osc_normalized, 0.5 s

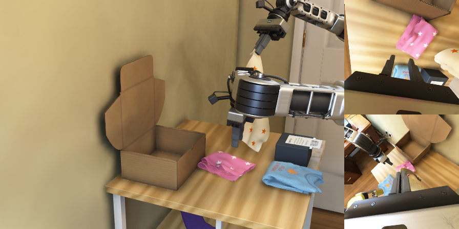R 473 19 381, 10 69 -72, 96 -24 -10, 2. L 394 234 144, 12 -10 -99, 31 -94 13, 36. Base. Camera -257 1237 652, 64 -69 -34, -74 -68 0

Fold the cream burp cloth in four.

[0.000, 0.000, 0.000, 0.000, 0.000, 0.000, 1.00, 0.000, 0.000, 0.000, 0.000, 0.000, 0.000, 0.34, 0.000, 0.000, 0.000]
